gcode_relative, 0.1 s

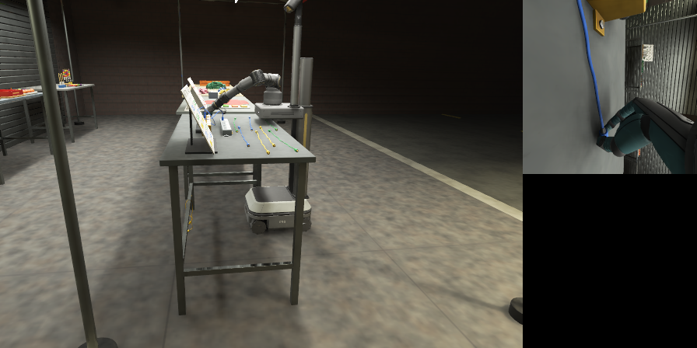R 533 -53 831, 15 -62 -77, 97 24 0, 2, tips 13 28 104, 13 50 105, 6 37 59. Base. Camera 526 2427 1203, -15 -94 -31, -99 15 2

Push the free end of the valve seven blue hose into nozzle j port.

G91 G1 X0.0 Y0.0 Z0.0 A0.0 B0.0 C0.0 S0.6
